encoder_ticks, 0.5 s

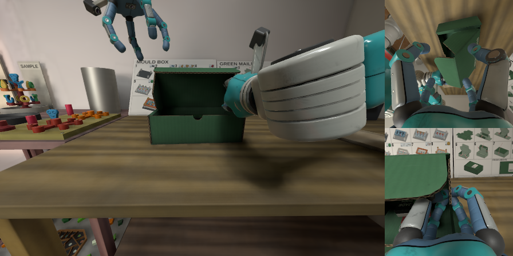R joints 86 39 -94 128 -5 -107 -114, 505 -104 108, 100 -1 -6, -5 -69 -72, 0, tips 0 -5 121, 9 0 121, 0 8 123, -6 0 122. L joints 104 46 -67 76 118 -95 -85, 491 103 215, -8 -28 -96, 79 57 -23, 84, tips 0 49 123, 48 0 123, 0 -48 123, -49 0 123. Torso joints 389. Base. Head 0 17. Camera 170 0 126, 96 0 -30, 0 -100 0
3026,2495,981,3509,1996,835,747,0,0,-5,121,9,0,121,0,8,123,-6,0,122,3232,2572,1289,2916,3387,965,1082,84,0,49,123,48,0,123,0,-48,123,-49,0,123,389,0,0,2048,2047,2243

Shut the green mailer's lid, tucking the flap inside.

3025,2497,986,3510,2007,841,748,0,-4,19,102,-12,3,108,-4,-33,69,33,1,69,3232,2374,1295,2665,3469,1001,1158,96,0,55,123,55,0,123,0,-55,123,-55,0,123,389,0,0,2048,2047,2244
